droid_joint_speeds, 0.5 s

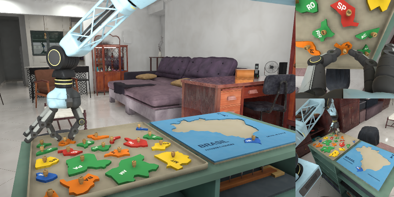R joints -5 68 20 60 -20 53 -50, 907 232 40, 2 5 -100, 26 96 5, 20, tips 0 -23 175, 30 119 162, 0 21 178, -30 122 159. Torso joints 540. Base. Camera 102 550 326, 73 -66 -19, -67 -74 -1

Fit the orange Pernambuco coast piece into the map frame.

[0.00, 0.00, 0.00, 0.00, 0.00, 0.00, 0.00, 0.93, 0.000, 0.009, 0.000, 0.000, 0.000, 0.000, 0.000, -0.012, 0.000, 0.000, -0.003, 0.003, 0.000, 0.000, 0.000, 0.000]
